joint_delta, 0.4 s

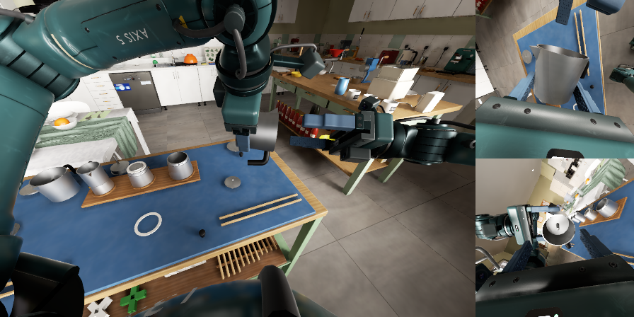R joints -59 123 54 116 29 41 -64, 406 -56 1157, -1 100 0, 65 1 -76, 94. L joints 116 25 -79 114 -88 101 -1, 406 51 1155, 49 1 -87, -87 0 -49, 74. Torso joints 371. Base. Head 11 39. Camera 114 16 1311, 77 15 -62, 19 -98 0

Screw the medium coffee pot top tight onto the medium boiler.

R499500501502501498499500 L500491500493494497492490 B500500500
